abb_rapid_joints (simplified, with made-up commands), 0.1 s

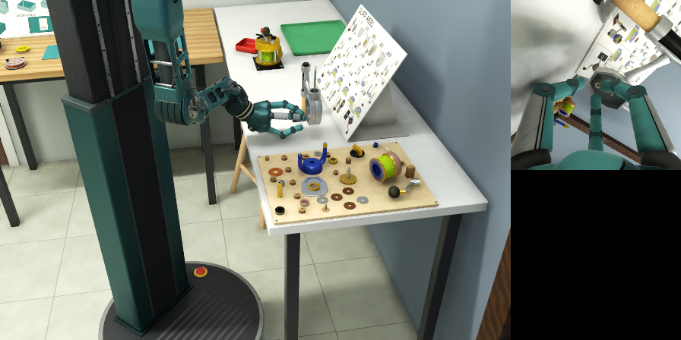R joints -102 -1 80 -40 -64 71, 183 413 63, 72 67 -16, 7 16 98, 23, tips 0 -27 152, 14 8 152, -14 8 152. Torso joints 745. Base. Camera 910 -818 883, -48 66 -57, 82 57 -3
MoveAbsJ [-102.3,-1.4,79.9,-40.4,-64.1,70.9], v10, fine, tool0;
g_MoveTo 23.4;
Set_thumb [0.0,-27.5,152.5];
Set_index [14.0,8.1,152.2];
Set_middle [-14.1,8.1,152.3];
Set_torso [744.7];
Set_base [0.0,0.0,0.0];

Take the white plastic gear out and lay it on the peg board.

MoveAbsJ [-100.8,-0.4,77.8,-41.1,-62.3,70.7], v100, fine, tool0;
g_MoveTo 23.5;
Set_thumb [0.0,-27.6,152.4];
Set_index [14.1,8.4,152.1];
Set_middle [-14.3,7.6,152.3];
